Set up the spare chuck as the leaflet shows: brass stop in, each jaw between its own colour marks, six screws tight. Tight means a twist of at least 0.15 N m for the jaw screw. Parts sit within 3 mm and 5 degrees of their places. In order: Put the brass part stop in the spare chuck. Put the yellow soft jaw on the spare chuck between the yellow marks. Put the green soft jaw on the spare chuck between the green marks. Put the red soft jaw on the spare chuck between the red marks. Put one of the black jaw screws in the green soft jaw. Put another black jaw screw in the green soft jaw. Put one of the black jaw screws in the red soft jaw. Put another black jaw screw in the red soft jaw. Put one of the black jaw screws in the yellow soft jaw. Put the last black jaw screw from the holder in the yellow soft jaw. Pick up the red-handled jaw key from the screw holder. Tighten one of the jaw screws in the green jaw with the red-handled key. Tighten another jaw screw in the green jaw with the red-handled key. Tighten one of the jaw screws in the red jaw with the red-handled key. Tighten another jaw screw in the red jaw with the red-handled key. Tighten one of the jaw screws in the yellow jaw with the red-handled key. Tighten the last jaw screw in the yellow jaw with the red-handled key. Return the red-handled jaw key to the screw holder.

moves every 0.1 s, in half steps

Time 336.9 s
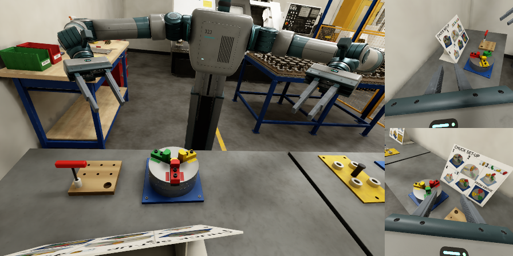C534 R444573379559554440428501430070e375542500 L582555364437554445435501576032e689528457

done
